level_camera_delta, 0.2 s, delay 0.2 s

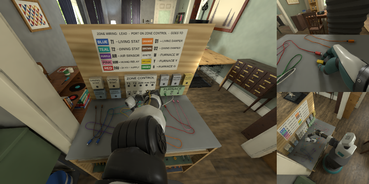R 83 691 462, 71 71 4, 5 0 -100, 7, tips 16 31 124, 16 62 125, 7 44 68, -10 41 60, -22 40 55. Base. Head -83 39. Camera 1554, 0 63 77, 100 0 0

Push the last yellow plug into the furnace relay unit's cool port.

R499493501500500500493t500509498i501492498m500500496r500502497l500502497 B500500500 E501500
